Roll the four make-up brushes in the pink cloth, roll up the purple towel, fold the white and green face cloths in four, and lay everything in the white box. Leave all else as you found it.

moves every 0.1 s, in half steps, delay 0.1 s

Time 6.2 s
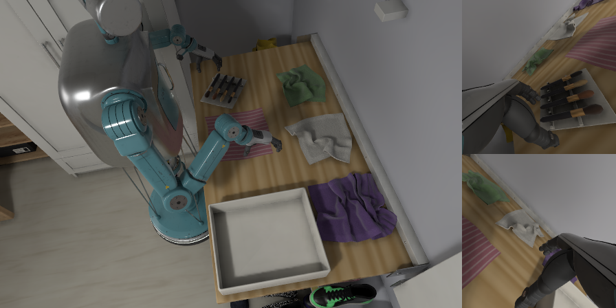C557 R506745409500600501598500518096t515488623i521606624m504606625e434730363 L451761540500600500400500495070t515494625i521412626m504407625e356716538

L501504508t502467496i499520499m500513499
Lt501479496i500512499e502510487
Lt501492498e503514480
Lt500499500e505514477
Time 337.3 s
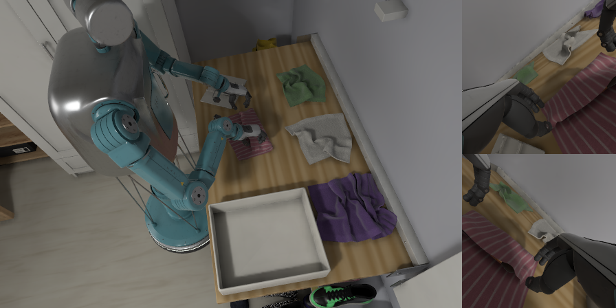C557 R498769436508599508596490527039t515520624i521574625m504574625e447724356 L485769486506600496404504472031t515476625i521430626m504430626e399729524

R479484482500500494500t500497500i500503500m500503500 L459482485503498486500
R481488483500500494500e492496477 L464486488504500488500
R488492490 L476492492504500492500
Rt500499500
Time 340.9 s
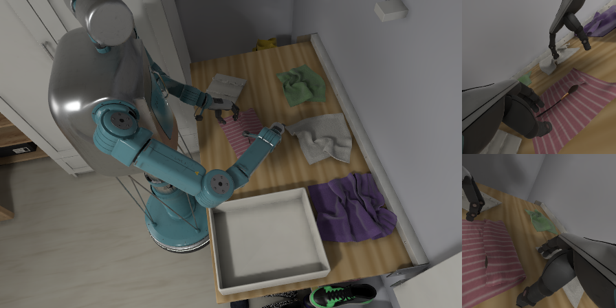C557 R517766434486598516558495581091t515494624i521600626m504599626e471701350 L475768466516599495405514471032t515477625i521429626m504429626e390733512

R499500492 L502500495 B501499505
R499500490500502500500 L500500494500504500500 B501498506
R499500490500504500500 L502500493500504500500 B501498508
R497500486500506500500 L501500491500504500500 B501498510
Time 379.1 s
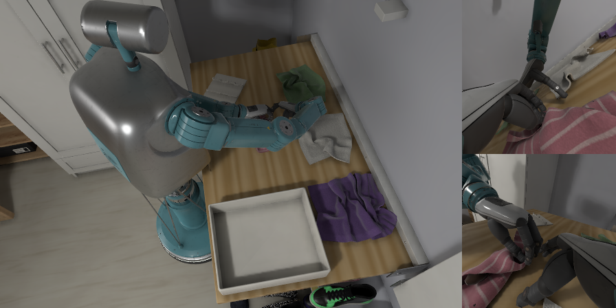C557 R526779470451586486466496594091t515494624i521600626m504600626e522714401 L517778468543590509415544469000t516456623i521443625m504445624e409738488

R524478502506500481500t500501500i500499500m500499500
R519480493507502483500t500505501i500498501
R515482482505506485500t500503500i500499500
R513484466504512488500 L500500500
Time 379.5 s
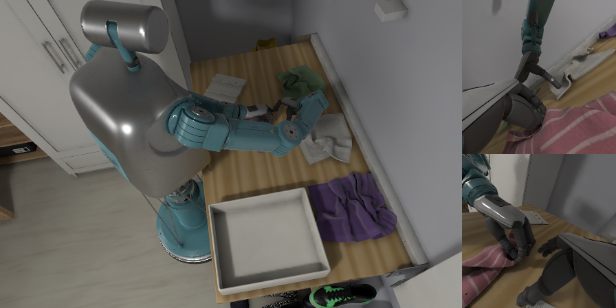C557 R531775469463592490466496594088t515496625i521599626m504599626e525712393 L517778468543590509415544469000t516456623i521443625m504445624e409738488

R514482450505518490500t500507501i500496500m500498500
R515484435506522492500t500503500i500498500m500496500
R514484431506524492500t500504500i500495500m500493500
R512484434504526492500i500498499m500496499
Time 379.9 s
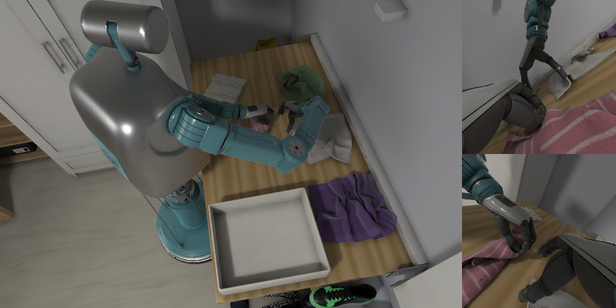C557 R535772459469595498479495598080t515501625i521596626m504597626e526710373 L517778468543590509415544469000t516456623i521443625m504445624e409738488

R510486439502526493500t500502500i500496500m500495500e497464414
R506488447501524491500t500503500i500497500m500495500
R502490453501522491500i500496500m500495500
R495490455500524494500t500503500m500495500
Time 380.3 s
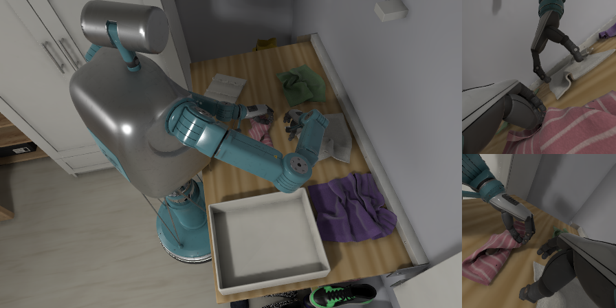C557 R537769447476597504497495600072t515503625i521591626m504590625e525702356 L517778468543590509415544469000t516456623i521443625m504445624e409738488

R490490455500524494500t500505500i500495500m500495500
R484490455500524494500t500508500m500495500
R478492457500526494500t500505500i500494500m500495500
R474492458498526494500m500495500
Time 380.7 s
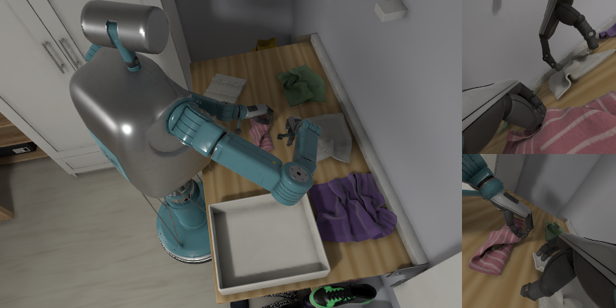C557 R535767437482598508514494599061t515509625i521586626m505584625e523693345 L517778468543590509415544469000t516456623i521443625m504445624e409738488

R470492458499526496500t500503500i500494500m500495500
R466492459499528496500m500495500
R463494462499528496500t500505500i500495500m500495500
R468496471499524498500i500495500m500496500
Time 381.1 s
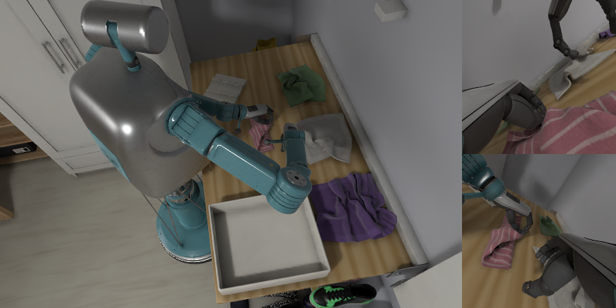C557 R528765429488599510533495594051t515513625i521580626m505578625e520684337 L517778468543590509415544469000t516456623i521443625m504445624e409738488

R476496481499518498500t500504500i500495500
R488498490t500504500
R497498497500504500500t500503499i500497499m500498499
Rt500509499i500494499m500496500
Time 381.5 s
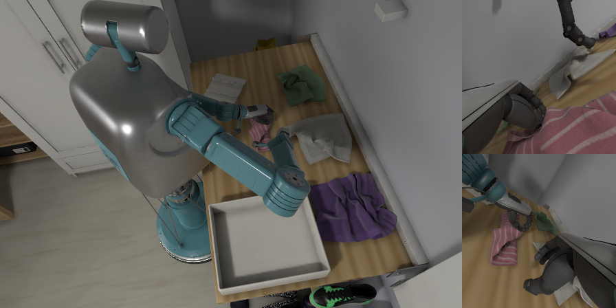C557 R524765425490599511542494590042t515518625i521574625m505575625e519682335 L517778468543590509415544469000t516456623i521443625m504445624e409738488

Rt500501500i500499500m499500500
Ri500502500
Rm500502500
Ri500502500
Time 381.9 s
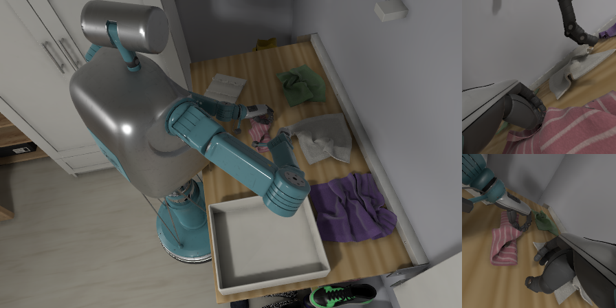C557 R524765425490599511543495590039t515520625i521573625m504574625e519682335 L517778468543590509415544469000t516456623i521443625m504445624e409738488

hold
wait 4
L500502500499502504500
L503502501497502510500e516488515
L504502501495502515500e528478524
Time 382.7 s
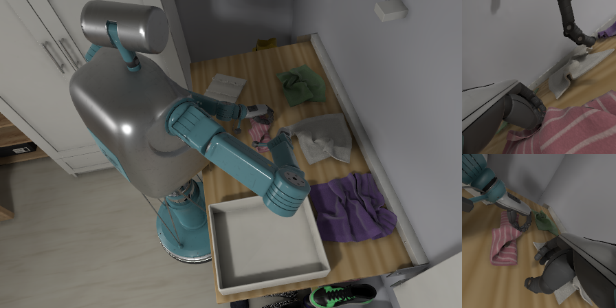C557 R524765425490599511543495590040t515519625i521575625m504575625e519682335 L517779468539592508413539470000t516456623i521443625m504445624e411737490

L504506501493502517500e533472526
L503506501494502519500e535468526
L503506501494500519500e536466523
L503506501493500522500e536466519
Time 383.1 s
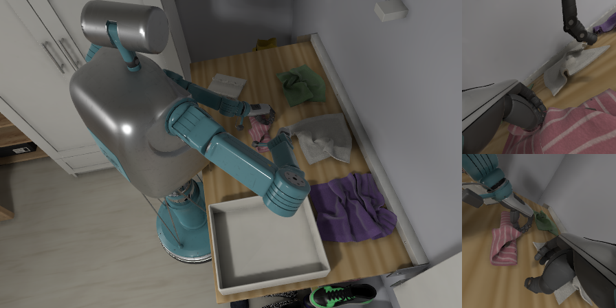C557 R524765425490599511543495590040t515519625i521575625m504575625e519682335 L517780468526596503409526469000t516456623i521443625m504445624e417731495

L503506501493502522500e536466517
L503506501494502519500e533466514
L503506501494502519500
L501506502492502520500
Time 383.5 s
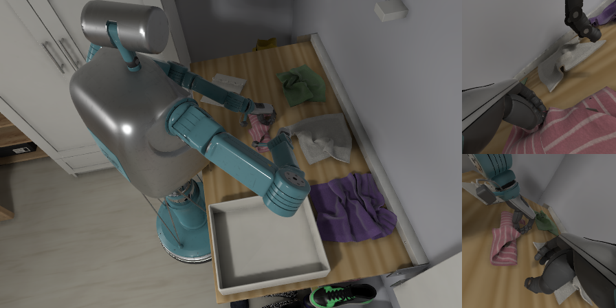C557 R524765425490599511543495590040t515519625i521575625m504575625e519682335 L517781469514599499406513469000t516456623i521443625m504445624e424724497

L498506501492500520500
L500506500495500517500
L499504498498500511500
L500502500498500507500
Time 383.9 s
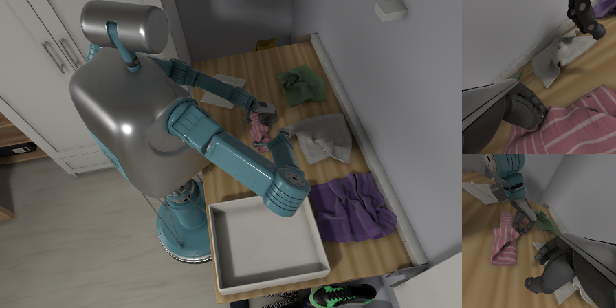C557 R524765425490599511543495590040t515519625i521575625m504575625e519682335 L516783468502600495405501469000t516456623i521443625m504445624e427722496

hold
hold
hold
hold
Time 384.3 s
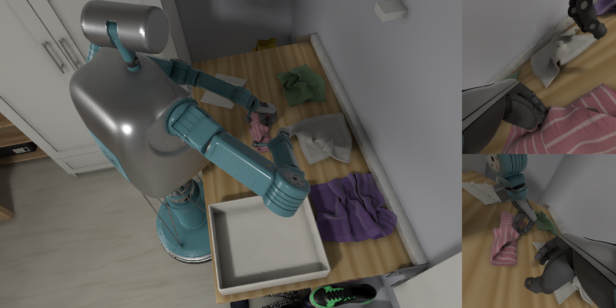C557 R524765425490599511543495590040t515519625i521575625m504575625e519682335 L516783468501600495405499469000t516456623i521443625m504445624e428722496

Lt500496499i500504499
L503500501t500497499i500503499m500501500
L505500502501500497500t500500499i500502499m500499500
L507500502t500505501i499500500m500498500
L505502502501500497500t500511502i500496501m500494501
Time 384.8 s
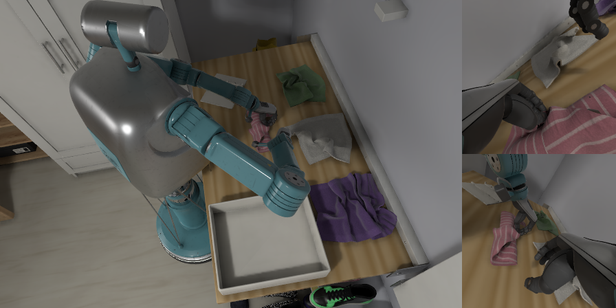C557 R524765425490599511543495590040t515519625i521575625m504575625e519682335 L517783469502600495405500469000t515458623i521443625m504444625e428721496

L505500502501500497500i500497501m500496501
L505500502501500497500t500510501i500494501m500494501
L505498502501500496500t500503500i500498500m500498500
L505498502501500496500t500504500i500496500m500496500
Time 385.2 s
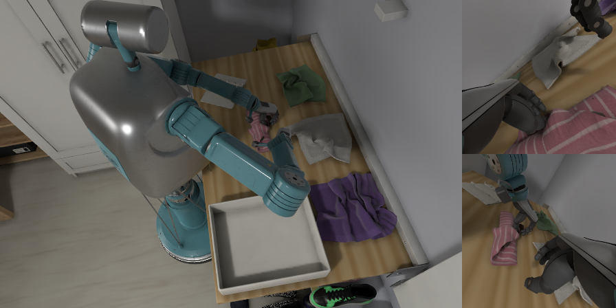C557 R524765425490599511543495590040t515519625i521575625m504575625e519682335 L518783469504600496405503469016t515468624i521438626m504438626e428722495

L505496502502500495500
L505490502502500495500
L504484501502500493500t500502500
L505478502503498490500
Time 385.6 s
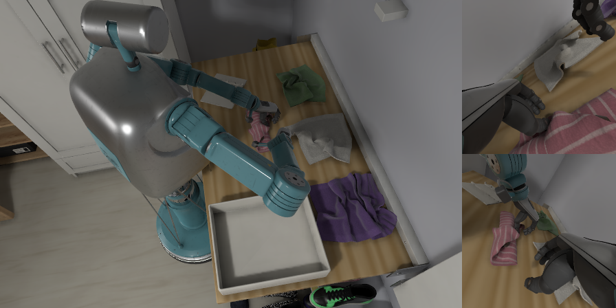C557 R524765425490599511543495590040t515519625i521575625m504575625e519682335 L519781470508600497405507469020t515471624i521435626m504435626e427722496

L505474502503498490500m500499500e497494514
L503472503503500490500e500490519
L499470504504500492500t500502500i500498500m500498500e498488524
L494468508502500493500e492492526
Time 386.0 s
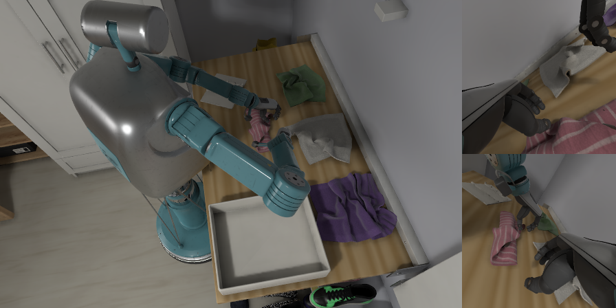C557 R524765425490599511543495590040t515519625i521575625m504575625e519682335 L520775470515599500406514469022t515472624i521435626m504434626e427720500

L490462512499500492500t500502500i500498500m500498500
L483460519499500492500t500502500i500498500m500498500
L481460524499500492500t500502500i500498500
L478466527498500494500t500502500i500498500m500498500
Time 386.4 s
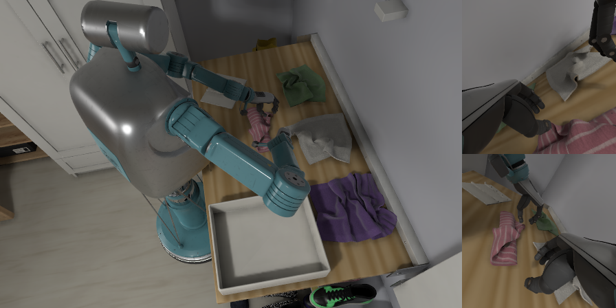C557 R524765425490599511543495590040t515519625i521575625m504575625e519682335 L517766475522598499407520468027t515474624i521432626m504432626e423720507

L473474527499500496500t500502500i500498500
L470480528497500497500t500502500i500498500m500498500
L466486529t500502500i500498500m500498500e467494537
L460490531497498499500t500502500i500498500m500498500
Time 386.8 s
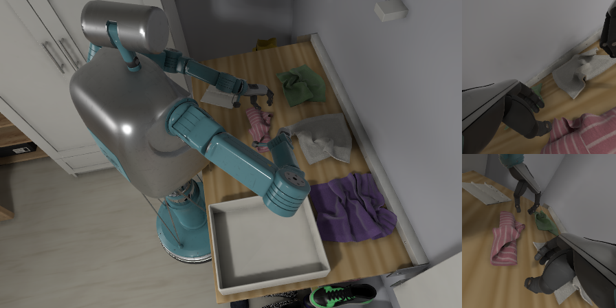C557 R524765425490599511543495590040t515519625i521575625m504575625e519682335 L510762481523597498408522468032t515476624i521430626m504430626e416719514

L456492533498498501500t500502500i500498500m500498500
L451494535496498501500t500502500
L445494537t500502500i500498500m500498500
L438496539496498501500t500502500e440492541
